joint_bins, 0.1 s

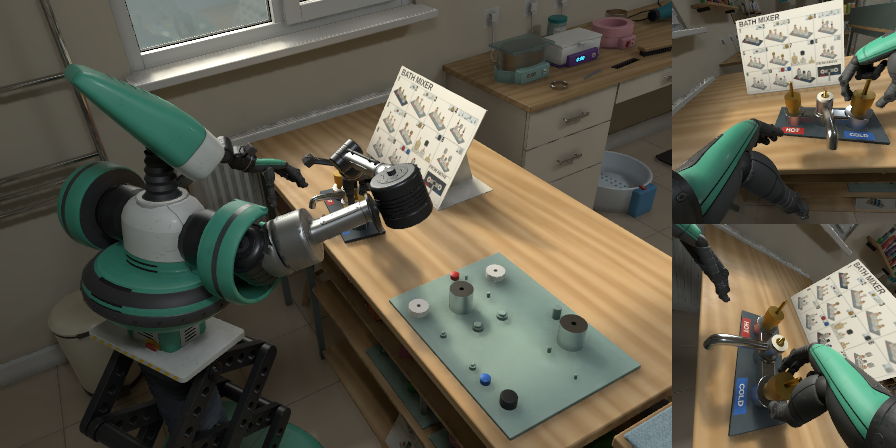R joints 134 55 -125 116 74 -49 51, 545 -157 90, -1 0 -100, 96 29 -1, 43, tips 15 18 125, 24 76 125, 6 76 125, -10 42 64, -21 39 59. L joints 45 36 -31 117 50 -73 42, 529 54 73, -6 -46 -89, -97 23 -5, 96, tips 15 12 123, 21 -106 124, 4 -106 125, -13 -107 122, -28 -104 102. Torso joints 168. Base. Camera -527 -834 927, 67 47 -58, 51 -85 -10

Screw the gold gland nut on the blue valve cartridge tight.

112 133 142 117 157 132 69 114 128 128 128 128 128 128 128 128 128 128 128 128 128 128 128 127 128 127 127 127 129 127 255 128 128 128 128 128 128 128 128 128 128 128 128 128 128 128 130 128 128 128
